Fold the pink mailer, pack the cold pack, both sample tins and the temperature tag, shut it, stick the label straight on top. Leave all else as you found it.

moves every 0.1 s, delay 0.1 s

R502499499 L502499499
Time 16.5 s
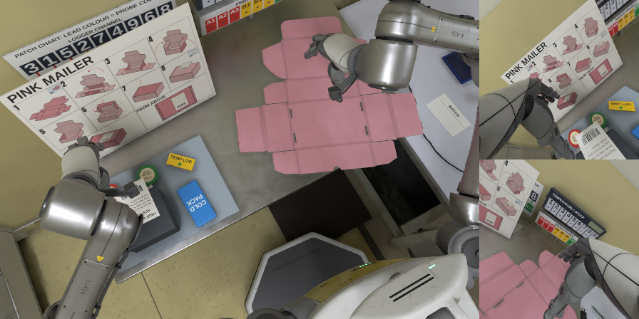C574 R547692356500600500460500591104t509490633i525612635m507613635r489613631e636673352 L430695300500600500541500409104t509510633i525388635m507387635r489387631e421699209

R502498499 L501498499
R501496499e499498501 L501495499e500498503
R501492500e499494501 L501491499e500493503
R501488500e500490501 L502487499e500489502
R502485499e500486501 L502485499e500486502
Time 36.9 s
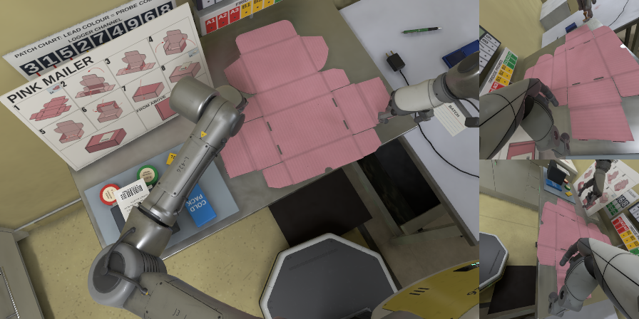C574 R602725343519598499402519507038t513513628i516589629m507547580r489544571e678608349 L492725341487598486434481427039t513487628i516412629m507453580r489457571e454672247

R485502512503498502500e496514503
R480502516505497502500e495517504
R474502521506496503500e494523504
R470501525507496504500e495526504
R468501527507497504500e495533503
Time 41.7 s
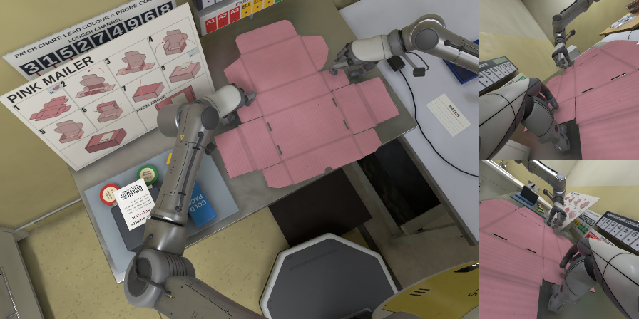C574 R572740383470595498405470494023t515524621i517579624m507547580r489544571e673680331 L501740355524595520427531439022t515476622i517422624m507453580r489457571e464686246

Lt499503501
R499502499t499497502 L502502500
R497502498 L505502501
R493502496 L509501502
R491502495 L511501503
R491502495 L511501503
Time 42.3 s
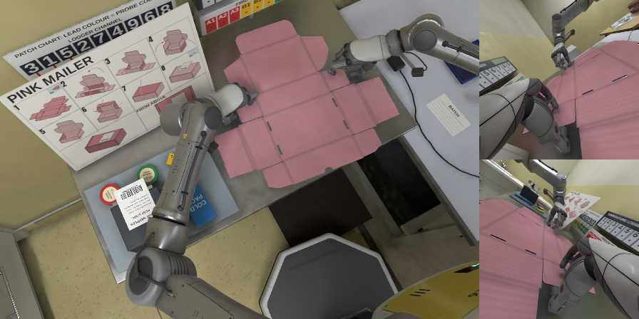C574 R570740383470595498405470494025t515521622i517579624m507547580r489544571e673680331 L503740356524595519427530439025t515478622i517422624m507453580r489457571e465686247

R495502496 Lt500501501
R497501497t500501501 L504500500t500499501
R498495497500500503500t500503501 L503494499502500498500
R498487497499500505500 L504486499503500496500t500496501
R497481496499500508500t501505500 L504480500505500494500t501495500
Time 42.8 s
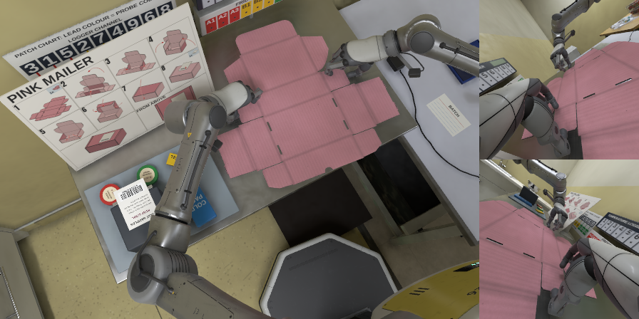C574 R568739382469595498405469494029t514518624i517579624m507547580r489544571e672681331 L505739357525595520427532440029t514482623i517422624m507453580r489457571e465687248

R495479495500500510500t501507499 L506479500507500492500t501493500
R493480494499500512500t502509499 L509480501508500491500t502491499
R491483494499500513500t502511498 L511482502507500490500t502489499
R488488493499500513500t502513498 L514487503507500490500t502488498
R485493492498500513500t502514498 L516493504508500489500t502487498
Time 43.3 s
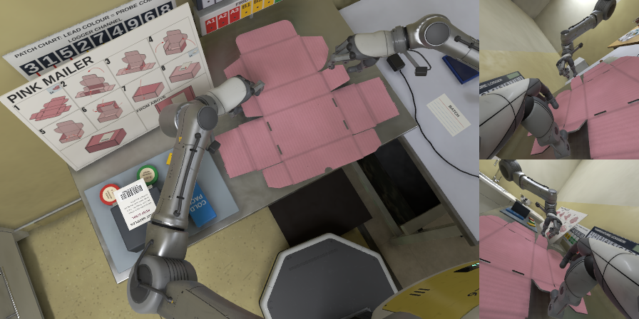C574 R566728381453588498412453494030t514517622i517579624m507547580r489544571e675682328 L508728358536588530432547444029t514483623i517422624m507453580r489457571e465688244

R482499491498500514500t502513499 L519500505509500488500t502488499
R480505490498500515500t501506501 L520505506509500488500t501494501
R478506490499500510500t499498503e483517491 L523507508506500492500t499502503
R476505490499500505500t499494503e484509498 L524505509t499505503
R477504489t499495502 L525504508t499506502
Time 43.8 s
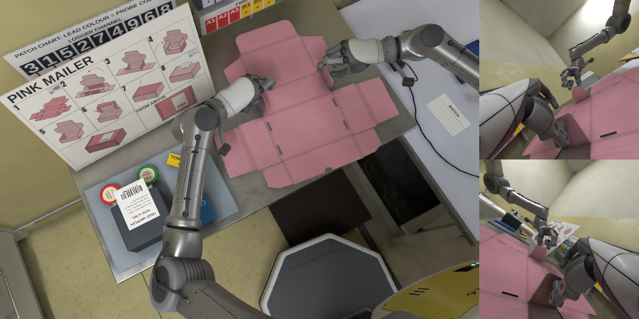C574 R556728377437577496423437495016t516530621i517579624m507547580r489544571e669691323 L518728362550577540441564451016t516470621i517422624m507453580r489457571e473696244

R479510488t499495502 L523509506t499506501
R483516491t499495501 L518516505t499505500
R487520493t499496501 L514520504t499504500
R493514496t499496500 L507514502
R499503499 L501503499t500503500
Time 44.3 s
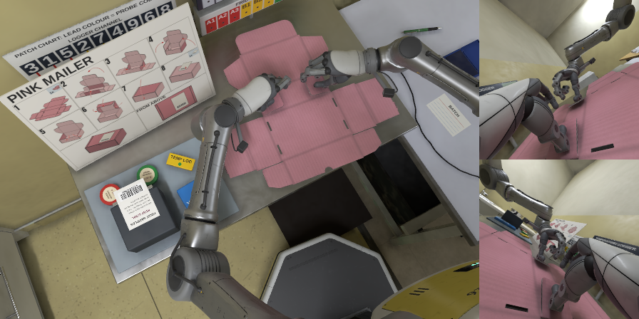C574 R547735373436577495423436495023t515524623i517579624m507547580r489544571e662695322 L527735365550577541441564452023t515477623i517422624m507453580r489457571e480699248

R510487503 L490487495
R520473507t500497499 L480473492e481489492
R526463509 L474463489e475485490
R527464505t500500499 L477464485500500500500t500499500e476486488
R528480490501500496500t500501500 L487480473498500502500e478490479
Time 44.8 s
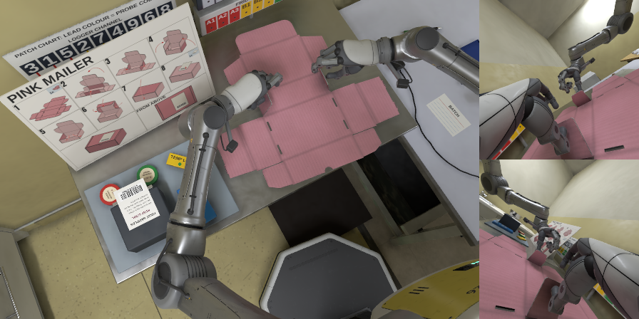C574 R554724376436577496423436495026t515521622i517579624m507547580r489544571e668691323 L519724362549577541441564451025t515479622i517422624m507453580r489457571e474696245

R529497473501500492500 L497497461495500506500e480493470
R529507463500500490500t500501500e539484491 L504507453493500508500t500499500e482494465
R529507461500500490500 L505508452493500508500
R529508462501500490500 L505508452493500508500
R529509462500499489500 L504508453493501508500
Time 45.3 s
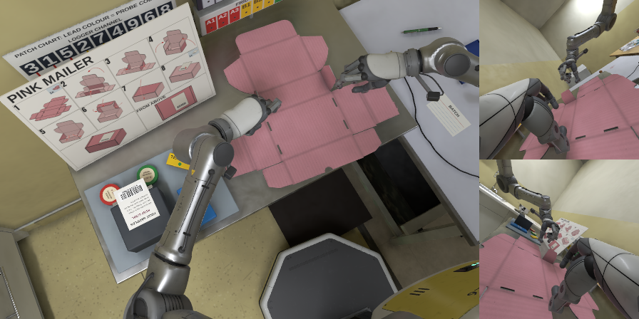C574 R570724362448586497415448495024t515522622i517579624m507547580r489544571e688683320 L518724341539586533434552445024t515478622i517422624m507453580r489457571e464691229

R528508463500499489500 L504508453493501508500
R528508463500500489500 L504509453493500507500
R529508462501500490500 L504509453493500508500
R528510464501499491500 L504510455494501507500
R519519478500499494500 L502518471496501505500
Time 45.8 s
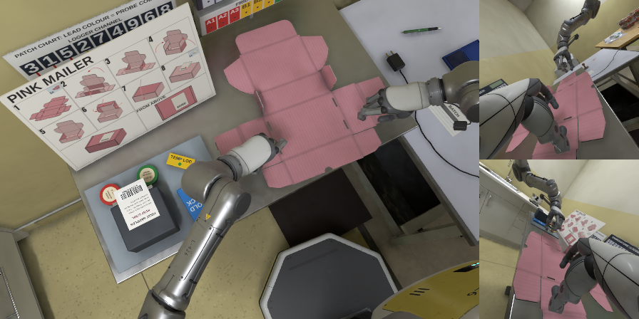C574 R586729343465594498406465494024t515522622i517579624m507547580r489544571e703677312 L519729317526594522428535440024t515477622i517422624m507453580r489457571e459688211

R509528492 L499527488
R502527500 L498527499499500500500
R500520502 L499521501
R500510499 L500510499
hold
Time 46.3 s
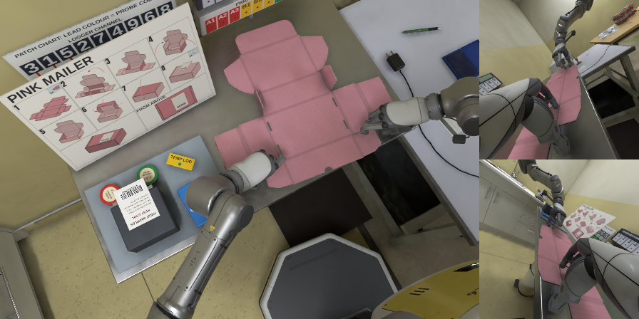C574 R589740340469595498405469494023t515523621i517579624m507547580r489544571e705679308 L519740312524595520427531439023t515477622i517422624m507453580r489457571e461689206

Rt500499501
hold
Lt500502501
Lt499503501
Rt499498502
R500502499t499497502 L500503499
R500504499 L500504499t499504501
hold
